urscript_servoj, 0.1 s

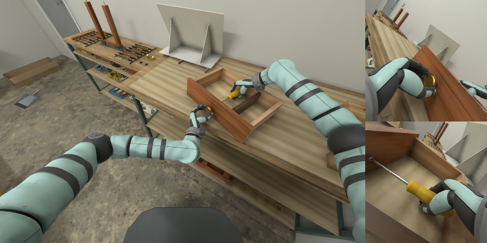R joints 63 54 -37 69 110 -76 8, 642 -255 39, -13 18 -97, 83 56 0, 0, tips 12 34 103, 17 44 104, 4 41 103. L joints 67 21 -82 98 119 89 -17, 537 -110 61, 58 -81 0, -81 -58 3, 24, tips 12 -20 104, 20 -58 105, 5 -57 104. Torso joints 193. Base. Head 0 42. Camera 174 -3 464, 60 0 -80, 0 -100 0
servoj([1.1068, 0.9338, -0.6458, 1.1966, 1.9159, -1.3211, 0.1364]) # right
rq_move(255) # right
set_thumb([0.012, 0.034, 0.103]) # right
set_index([0.017, 0.044, 0.104]) # right
set_middle([0.004, 0.041, 0.103]) # right
servoj([1.1641, 0.3580, -1.4232, 1.7051, 2.0803, 1.5512, -0.2976]) # left
rq_move(179) # left
set_thumb([0.012, -0.020, 0.104]) # left
set_index([0.020, -0.058, 0.105]) # left
set_middle([0.005, -0.057, 0.104]) # left
set_torso([0.193])
set_base([0.000, 0.000, 0.0000])
set_head([-0.0014, 0.7325])

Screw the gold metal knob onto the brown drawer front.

servoj([1.1079, 0.9339, -0.6469, 1.1990, 1.9137, -1.3205, 0.1389]) # right
set_thumb([0.015, 0.047, 0.098]) # right
set_index([0.017, 0.033, 0.099]) # right
servoj([1.1838, 0.3512, -1.5259, 1.5924, 1.7918, 1.5743, -0.4166]) # left
rq_move(225) # left
set_thumb([0.014, -0.039, 0.099]) # left
set_index([0.019, -0.049, 0.103]) # left
set_middle([0.005, -0.049, 0.102]) # left
set_base([0.000, 0.000, 0.0005])
